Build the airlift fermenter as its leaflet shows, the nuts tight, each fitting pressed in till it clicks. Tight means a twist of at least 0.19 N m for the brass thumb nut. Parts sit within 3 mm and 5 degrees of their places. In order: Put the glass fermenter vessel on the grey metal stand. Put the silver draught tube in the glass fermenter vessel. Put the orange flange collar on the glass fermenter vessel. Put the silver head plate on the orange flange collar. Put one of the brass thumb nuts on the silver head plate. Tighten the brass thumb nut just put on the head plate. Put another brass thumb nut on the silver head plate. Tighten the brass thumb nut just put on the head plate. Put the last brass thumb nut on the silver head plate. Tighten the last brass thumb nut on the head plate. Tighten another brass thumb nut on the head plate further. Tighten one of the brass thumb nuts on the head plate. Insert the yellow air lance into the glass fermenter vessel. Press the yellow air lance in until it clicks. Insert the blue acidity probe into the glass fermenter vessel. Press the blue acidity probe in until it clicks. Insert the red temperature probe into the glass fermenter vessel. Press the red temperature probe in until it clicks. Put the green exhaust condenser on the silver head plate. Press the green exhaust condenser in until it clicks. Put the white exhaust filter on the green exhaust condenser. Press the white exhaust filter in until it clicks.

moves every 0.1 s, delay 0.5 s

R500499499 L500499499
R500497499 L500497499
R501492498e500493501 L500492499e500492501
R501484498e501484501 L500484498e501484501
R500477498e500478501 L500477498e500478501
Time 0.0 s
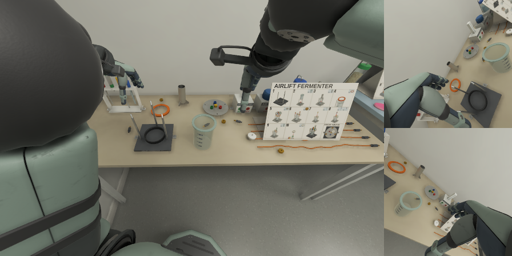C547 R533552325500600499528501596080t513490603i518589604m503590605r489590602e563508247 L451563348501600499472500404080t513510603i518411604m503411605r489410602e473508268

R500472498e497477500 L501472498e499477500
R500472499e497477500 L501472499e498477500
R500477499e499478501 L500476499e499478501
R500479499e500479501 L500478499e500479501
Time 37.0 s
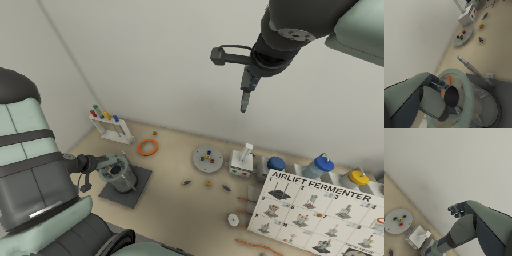C547 R533552325500600499528501596080t513490603i518589604m503590605r489590602e563508247 L416642320498600501437500423031t513492605i513433606m505462553r492464547e417533301

Lr500500503
Lt500499500r500500502
hold
hold
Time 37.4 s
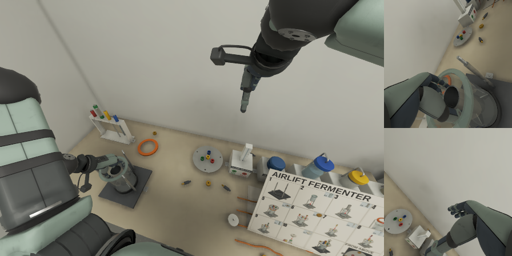C547 R533551325500600499528501596080t513490603i518589604m503590605r489590602e563508247 L416642320498600501437500423038t513496605i513427606m505464559r492466551e417533301

hold
L500499499
L500500500
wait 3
L501484498
L501467498
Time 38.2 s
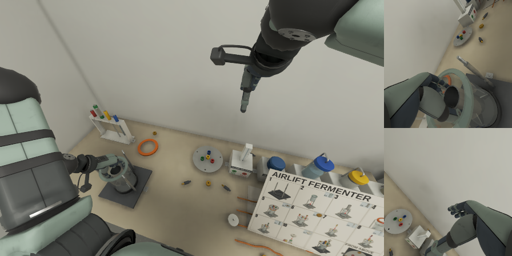C547 R533551325500600499528501596080t513490603i518589604m503590605r489590602e563508247 L416642320498600501437499423036t513495605i513427606m505464562r492466555e417533301

L501452499
L501446499
L502443505
L504449514500499500500
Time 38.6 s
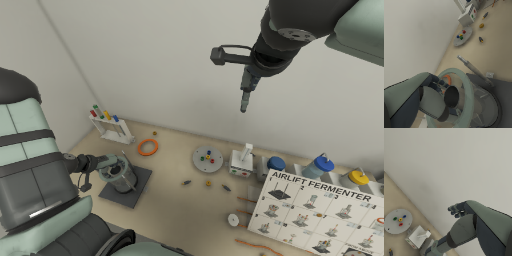C547 R533551325500600499528501596080t513490603i518589604m503590605r489590602e563508247 L416642320498600501437499423036t513495605i513427606m505464562r492466555e417534301

L507469529499493500500t500496500i500504500
L509491541499486499500t500493500i500508500
L511510549500484499500t500490500i500510500
L512520550501485500500t500491500i500504500
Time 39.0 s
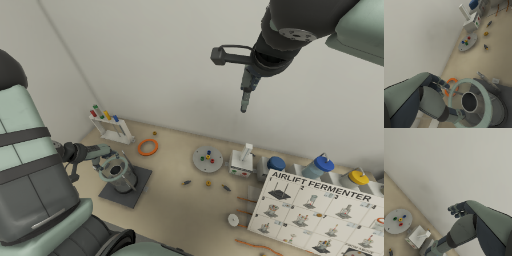C547 R533551325500600499528501596080t513490603i518589604m503590605r489590602e563508247 L416623320498600501437500423036t513495605i513427606m505464562r492466555e426521294

L512524550501486500500t500497500i500504500
L512525549501486499500t500497500i500503500e515526530
L512525549501486499500t500498499i500504499
L512525549501486500500t500491498i500510498m500500498r500500499
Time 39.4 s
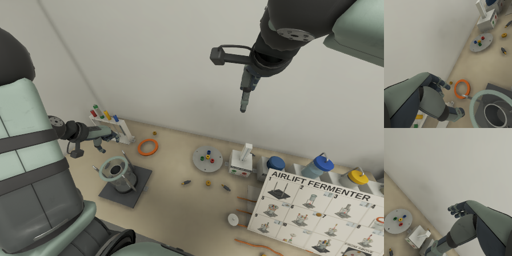C547 R533551325500600499528501596080t513490603i518589604m503590605r489590602e563508248 L419613334498600500447499415029t513490605i513433606m505464562r492466555e437515291

L512525549501486500500t500499500i500501500m500500501r500500501
L512526549501486500500t500493499i500506499m500500499r500500499
L511530546501485500500t500503501i500496501m500500501r500500501
L509535541501485500500
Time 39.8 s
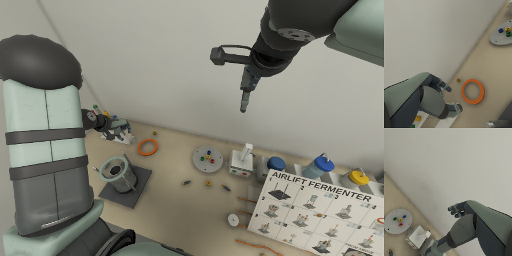C547 R533551325500600499528501596080t513490603i518589604m503590605r489590602e563507247 L424623355499600499465499406020t513484605i513438606m505464562r492466555e443523301

L507543532501489500500
L505550523500494500500
L502552512
L500548504
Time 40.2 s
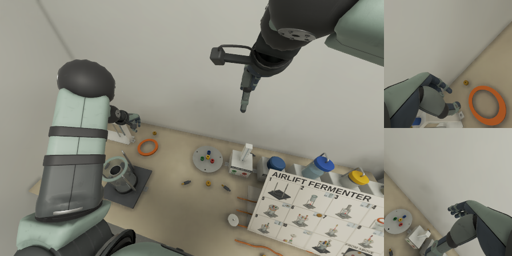C547 R533551325500600499528501596080t513490603i518589604m503590605r489590602e563507247 L429634376500600500484500401011t513478604i513444605m505464562r492466555e448535311

L500536500
L501523499
L501510498
L500503498
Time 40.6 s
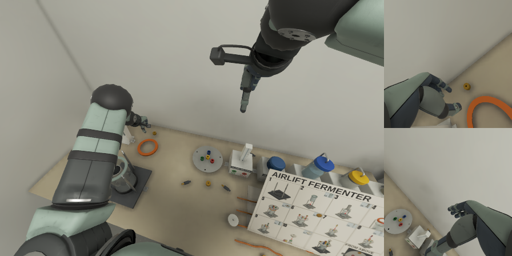C547 R533551325500600499528501596080t513490603i518589604m503590605r489590602e563507246 L431655389500600499498499400017t513482605i513440605m505464562r492466556e449556320

hold
hold
hold
L499506498
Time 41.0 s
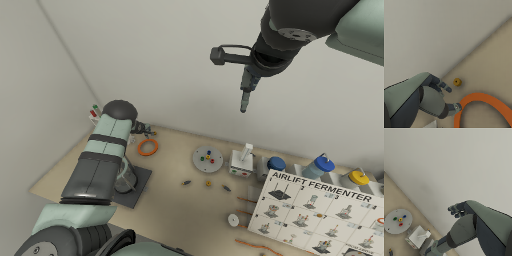C547 R533551325500600499528501596080t513490603i518589604m503590605r489590602e563507246 L432666389500600499498499400017t513482605i513440605m505464562r492466556e448565322

L498514497
L498519497
L500518499
L501515499
L501511498
